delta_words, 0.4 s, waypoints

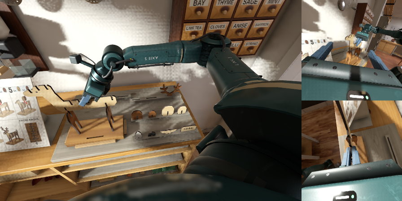R -246 325 336, -66 75 -11, -17 0 99, 5. L -489 261 173, 69 -10 72, 72 -1 -69, 110. Base. Head -40 44. Camera 540, 0 69 72, 100 0 0

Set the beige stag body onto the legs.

R left 2 down 8 tipaway 0 close 5 B500500500
